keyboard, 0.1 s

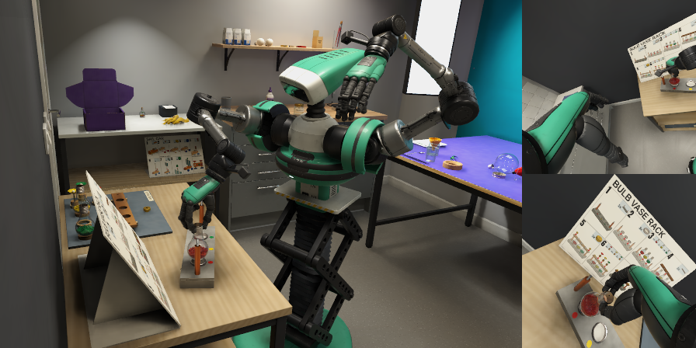R -145 510 1034, -1 100 1, -82 0 -57, 19, tips 16 30 124, 24 64 125, 7 63 125, -10 43 55, -22 42 51. L 232 170 1004, 0 100 0, 64 0 77, 96, tips 15 12 123, 21 -106 124, 4 -106 125, -13 -107 122, -28 -104 102. Base. Camera 656, 2 32 95, 100 -5 0

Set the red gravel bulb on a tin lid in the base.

R> f4 w1 x15
